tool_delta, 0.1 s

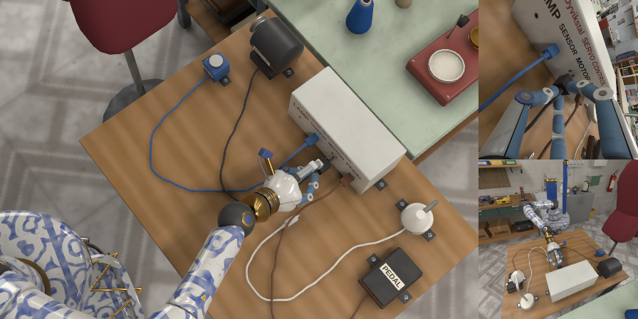R 165 1341 424, 66 50 56, 75 -40 -53, 13, tips 0 -8 146, 21 13 146, -9 6 146. Base. Camera 1397, 0 95 32, 100 0 0

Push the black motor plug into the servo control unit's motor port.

R502501504500500500487t500511494i500500500m516490490
